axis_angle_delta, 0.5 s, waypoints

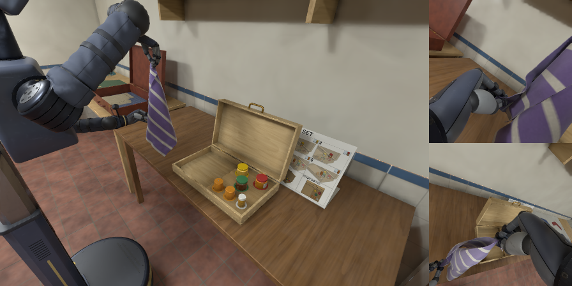R 542 28 534, 5 -1 -100, 79 -61 5, 0, tips 12 48 123, 23 49 125, 3 52 126, -12 47 122, -28 49 109. L 547 119 228, 68 -68 -26, -73 -65 -21, 0, tips 16 -41 125, 21 -50 126, 3 -46 124, -13 -46 122, -27 -49 109. Base. Camera -29 -849 708, 65 56 -51, 66 -75 2

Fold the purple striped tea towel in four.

right position: -2.0 -0.7 -3.9; rotation: 0.57 0.31 0.76 9.3; gripper: 0.0; thumb: 0.7 2.9 -1.5; index: -0.4 -1.9 -0.9; middle: 0.2 -1.1 -0.6; ring: 0.0 0.0 0.0; little: 0.0 0.0 0.0
left position: -1.3 5.9 3.4; rotation: 0.57 0.52 -0.64 19.0; thumb: 0.4 -3.3 -1.7; index: -0.3 1.9 -0.9; middle: 0.2 0.6 -0.3; little: 0.0 0.0 0.0
base: 0.0 0.0 0.0
